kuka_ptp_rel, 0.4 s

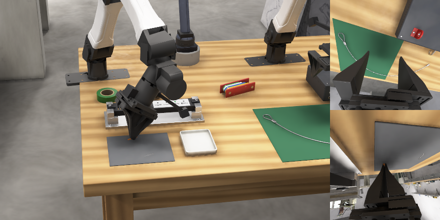R joints 17 30 93 59 127 92, 447 -251 16, 15 -58 -80, 97 26 0, 2. L joints 0 27 72 83 89 1, 399 294 120, -3 -2 -100, -1 100 -2, 75. Camera 1625 -446 788, -84 20 -50, 22 98 1

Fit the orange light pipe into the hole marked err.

R: PTP_REL {A1 2.15, A2 -1.68, A3 -6.53, A4 8.82, A5 0.80, A6 -9.76}
R: GRIP(0.0)
